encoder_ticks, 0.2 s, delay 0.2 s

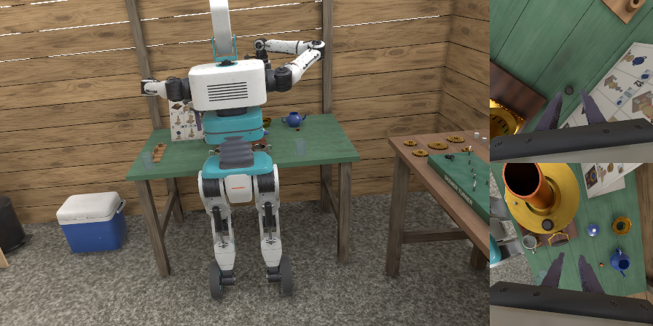R joints 106 43 -90 109 -75 96 2, 413 -167 1044, 0 1 -100, 91 -41 0, 35. L joints 82 41 -99 90 84 -76 6, 495 222 826, 0 0 -100, 69 72 0, 44. Torso joints 373. Base. Camera -1606 -115 1619, 89 4 -45, 0 -100 -10
3252,2532,1027,3293,1193,3142,2067,35,2979,2516,925,3070,3000,1181,2120,44,373,0,0,2048

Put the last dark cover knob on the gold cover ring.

3180,2670,980,3251,1095,3097,2085,35,2971,2509,922,3078,2991,1187,2120,44,373,0,0,2048
